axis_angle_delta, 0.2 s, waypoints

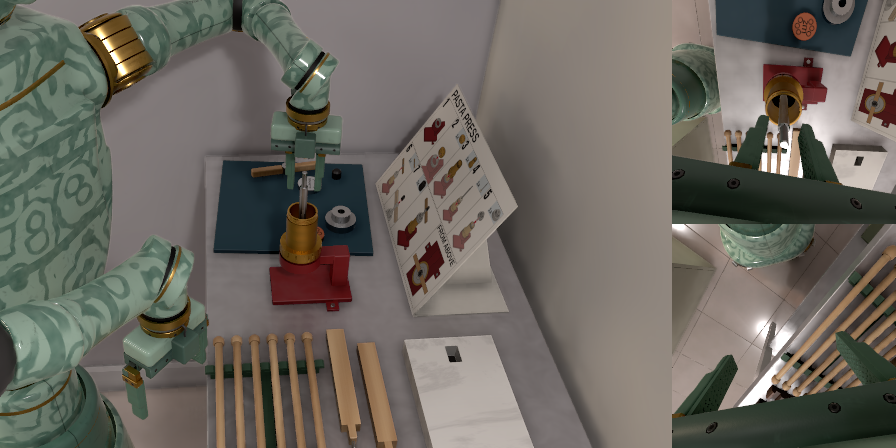R 348 15 149, 0 0 -100, 0 100 0, 110. L 300 409 245, 0 0 -100, 86 51 0, 34. Base. Camera 884 -502 1039, -38 67 -63, 84 54 7

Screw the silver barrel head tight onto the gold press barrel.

right position: 0.0 0.0 0.0
left position: -0.2 0.9 4.4; rotation: 0.00 0.01 1.00 4.5
base: 0.0 0.0 0.0
